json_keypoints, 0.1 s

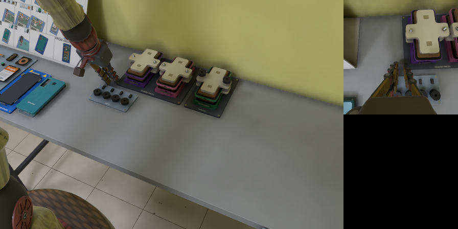R 600 317 28, 36 5 -93, 14 -99 0, 15. Base. Camera 23 -338 744, 56 39 -73, 56 -83 -2
{"arm": {"points": [556.9, 310.8, 139.9, 597.3, 333.9, 27.9, 602.2, 299.3, 28.0]}, "base": [0.0, 0.0, 0.000]}

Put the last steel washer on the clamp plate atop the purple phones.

{"arm": {"points": [553.0, 311.0, 139.1, 593.4, 334.1, 27.1, 598.3, 299.5, 27.2]}}
